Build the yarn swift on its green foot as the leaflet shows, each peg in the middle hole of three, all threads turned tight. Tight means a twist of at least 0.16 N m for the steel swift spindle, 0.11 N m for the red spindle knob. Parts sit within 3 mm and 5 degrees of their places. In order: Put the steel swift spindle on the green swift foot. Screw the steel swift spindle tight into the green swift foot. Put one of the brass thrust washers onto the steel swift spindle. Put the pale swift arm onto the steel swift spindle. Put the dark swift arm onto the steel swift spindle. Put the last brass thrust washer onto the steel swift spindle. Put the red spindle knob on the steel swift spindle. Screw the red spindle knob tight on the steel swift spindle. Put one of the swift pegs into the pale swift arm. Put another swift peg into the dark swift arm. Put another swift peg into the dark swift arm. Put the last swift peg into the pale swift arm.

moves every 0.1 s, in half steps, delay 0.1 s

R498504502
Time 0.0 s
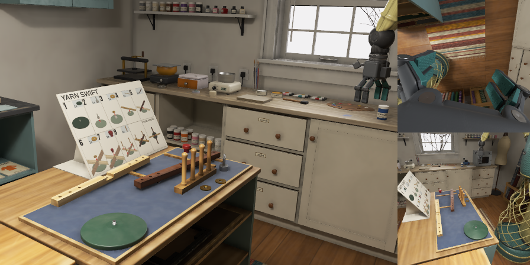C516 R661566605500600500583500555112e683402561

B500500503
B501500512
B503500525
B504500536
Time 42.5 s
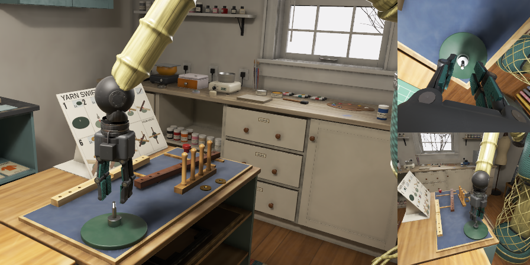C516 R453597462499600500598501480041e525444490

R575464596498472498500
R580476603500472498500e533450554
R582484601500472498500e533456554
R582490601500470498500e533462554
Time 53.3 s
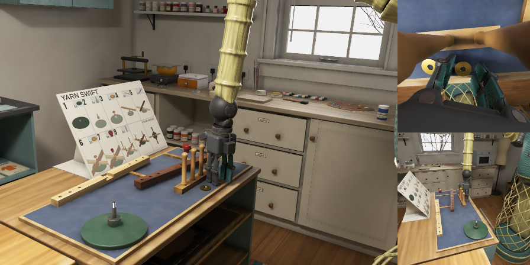C516 R519622542500600500580500560040e538447546

hold
hold
hold
R498488502
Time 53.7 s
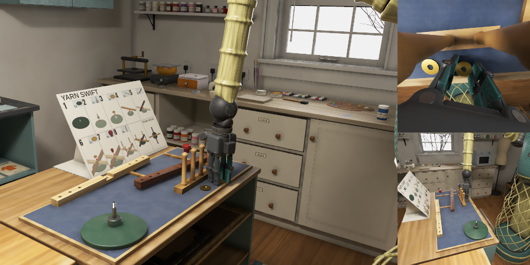C516 R519622542500600500580500560033e538447546

R498464502
R498430500
R498404500e567402518
R498400500e577402524
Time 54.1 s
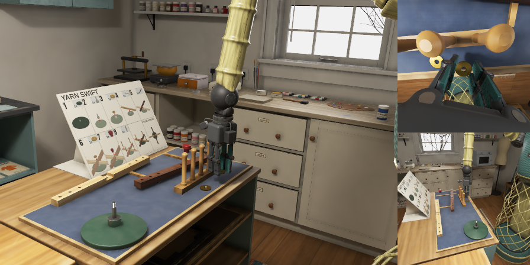C516 R519610541500600500580500560033e543439547

R492412496e571414514
R471428472e547434491
R449444445e522450471
R430464422e495466450
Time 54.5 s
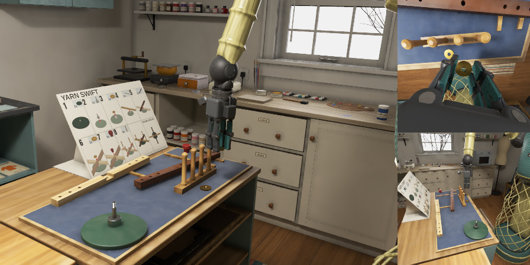C516 R516590537500600500580500560033e556424552

R421480409e477482439
R417490407
R419496409
R421500409
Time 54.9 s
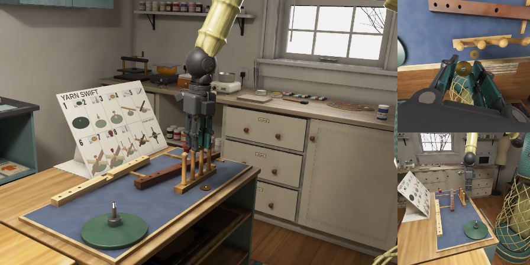C516 R498586517501600500580499560033e550423541

R423504412e467510440
R425508412
R427510414
R427512416
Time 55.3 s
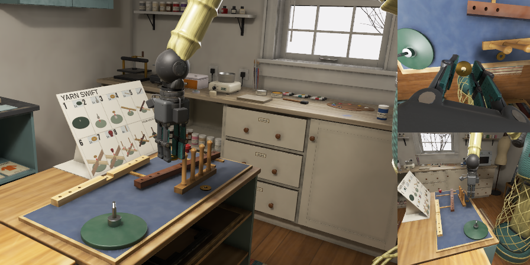C516 R480587495501600501580499560033e540428529

R429514416e456540427
R432518418e454550425
R430524420
R430532418498500502500
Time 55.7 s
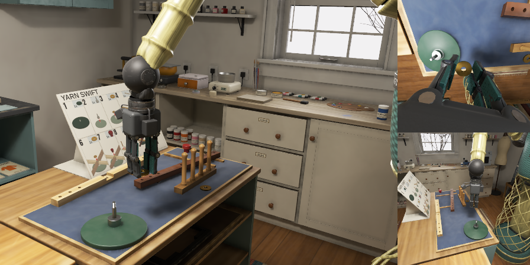C516 R464590476501600500580499560033e532437517

R434536422
R451538443
R472536468
R492522494
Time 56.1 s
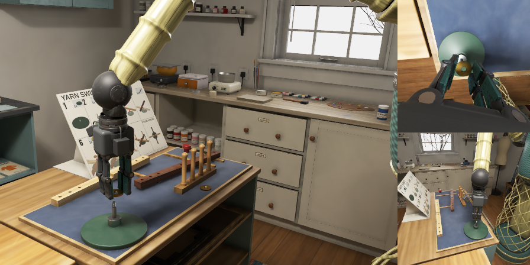C516 R451597460501600500580499560033e524449505

R500506506
R502502504
hold
hold
